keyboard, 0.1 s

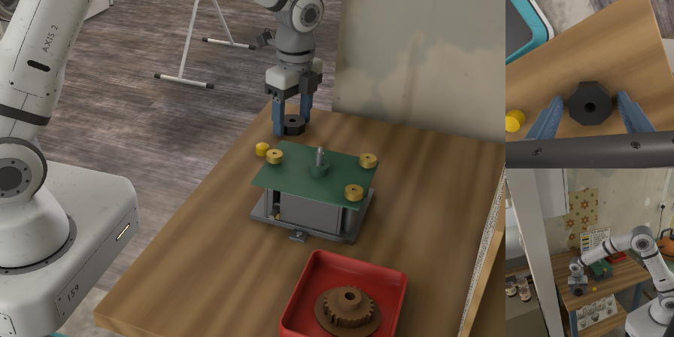R 78 536 946, 0 100 0, 71 1 71, 66. Base. Camera 1412, 0 56 83, 100 0 0

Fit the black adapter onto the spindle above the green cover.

> x40
